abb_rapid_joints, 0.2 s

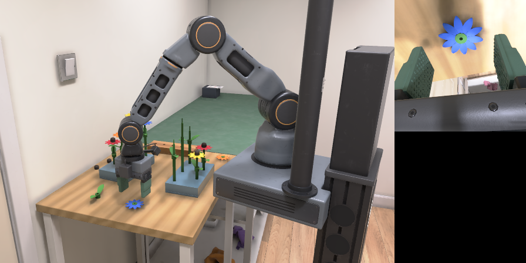R joints -40 41 106 0 33 123, 399 290 57, 0 0 -100, -99 -13 0, 70. Torso joints 534. Base. Camera -246 964 544, 50 -81 -31, -85 -53 1
MoveAbsJ [-40.5,41.4,105.9,0.0,33.0,122.8], vmax, fine, tool0;
g_MoveTo 69.8;
Set_torso [534.0];
Set_base [0.0,0.0,0.0];

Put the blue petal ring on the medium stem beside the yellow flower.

MoveAbsJ [-40.9,42.3,105.4,0.2,32.2,122.8], vmax, fine, tool0;
